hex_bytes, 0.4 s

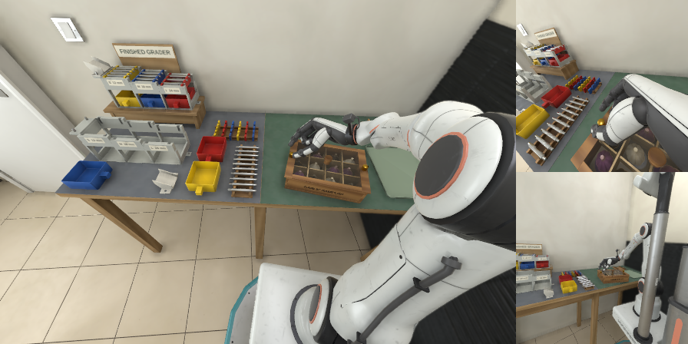R 140 498 527, -71 70 -9, -13 0 99, 23, tips 22 35 177, 22 97 178, 9 62 106, -14 57 94, -30 55 85. Base. Camera 614, 0 77 64, 100 0 0

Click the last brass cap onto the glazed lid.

7C87FB83D80783A7F9D49800800800800800800800800800800800800800800800800800800
